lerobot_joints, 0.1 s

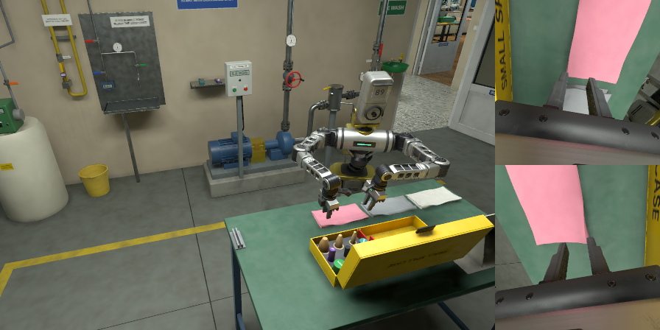R joints 95 27 -94 61 -78 100 -82, 530 -193 90, -21 1 -98, 88 44 -19, 30. L joints 92 20 -88 89 -79 86 7, 432 5 90, -11 -18 -98, -88 -44 18, 30. Torso joints 366. Base. Camera 1784 -320 1037, -85 -17 -49, -19 98 -2
{"right_j1.pos": 94.8, "right_j2.pos": 26.9, "right_j3.pos": -94.4, "right_j4.pos": 60.8, "right_j5.pos": -77.8, "right_j6.pos": 100.1, "right_j7.pos": -81.5, "right_grip.pos": 27, "left_j1.pos": 91.6, "left_j2.pos": 19.7, "left_j3.pos": -87.6, "left_j4.pos": 89.2, "left_j5.pos": -78.8, "left_j6.pos": 85.8, "left_j7.pos": 6.5, "left_grip.pos": 27, "t1.pos": 365.8, "forward.pos": 0.0, "left.pos": 0.0, "turn_left.pos": 0.0}

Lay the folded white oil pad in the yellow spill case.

{"right_j1.pos": 97.0, "right_j2.pos": 30.9, "right_j3.pos": -92.7, "right_j4.pos": 67.1, "right_j5.pos": -77.5, "right_j6.pos": 99.3, "right_j7.pos": -79.1, "right_grip.pos": 27, "left_j1.pos": 94.9, "left_j2.pos": 19.1, "left_j3.pos": -87.0, "left_j4.pos": 91.9, "left_j5.pos": -79.4, "left_j6.pos": 87.3, "left_j7.pos": 10.1, "left_grip.pos": 27, "t1.pos": 365.8, "forward.pos": 0.0, "left.pos": 0.0, "turn_left.pos": 0.0}
